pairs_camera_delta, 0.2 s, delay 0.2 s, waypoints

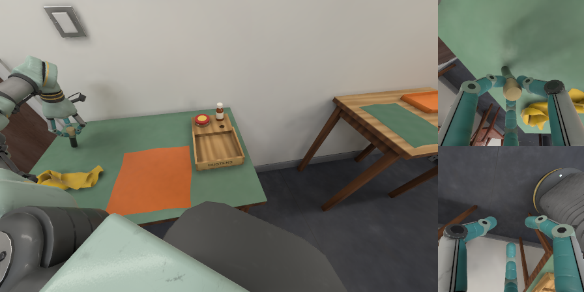R 517 177 249, 0 68 73, -100 -7 7, 54, tips 0 -35 146, 30 17 147, -30 17 147. L -606 -61 638, -25 69 68, 95 4 30, 22, tips 0 19 145, 15 -9 145, -17 -10 146. Base. Head 25 47. Camera 519, 0 -68 -73

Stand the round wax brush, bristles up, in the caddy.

R: position x=+0 y=+0 z=+0 rotation rx=-0.2 ry=-0.3 rz=-0.3 grip=-1 thumb thumb_x=+0 thumb_y=-1 thumb_z=+0 index index_x=-1 index_y=+0 index_z=+0 middle middle_x=+0 middle_y=-1 middle_z=+0 | L: position x=+80 y=-41 z=-30 rotation rx=-0.2 ry=+0.2 rz=-0.3 grip=-14 thumb thumb_x=+0 thumb_y=-11 thumb_z=-5 index index_x=-14 index_y=+6 index_z=-7 middle middle_x=+15 middle_y=+8 middle_z=-8 | head pan=+0.7 tilt=+0.0
